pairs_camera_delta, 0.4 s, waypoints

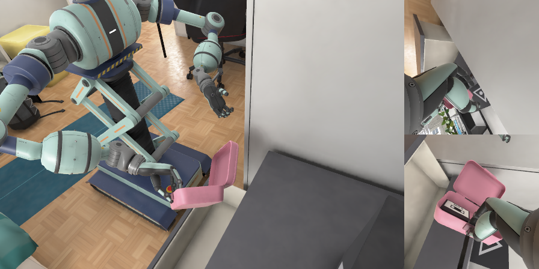R -85 191 775, 45 86 -23, 88 -40 24, 0, tips 15 37 124, 21 47 125, 5 51 125, -13 53 122. L 94 -119 938, 30 18 -94, -28 -92 -27, 44, tips 15 -17 124, 21 -76 125, 4 -76 125, -12 -77 121. Camera 1385, -10 -71 -70

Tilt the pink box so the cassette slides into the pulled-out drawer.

R: position x=+29 y=+69 z=+54 rotation rx=-8.3 ry=-0.4 rz=-8.2 grip=+1 thumb thumb_x=+7 thumb_y=+36 thumb_z=-19 index index_x=-3 index_y=-22 index_z=-13 middle middle_x=+0 middle_y=-7 middle_z=-4 ring ring_x=+2 ring_y=-11 ring_z=-6 | L: position x=+0 y=-1 z=-1 rotation rx=+0.0 ry=-0.1 rz=-0.2 grip=-1 thumb thumb_x=+0 thumb_y=+0 thumb_z=+0 index index_x=+0 index_y=+1 index_z=+0 middle middle_x=+0 middle_y=+0 middle_z=+0 ring ring_x=+0 ring_y=+0 ring_z=+0
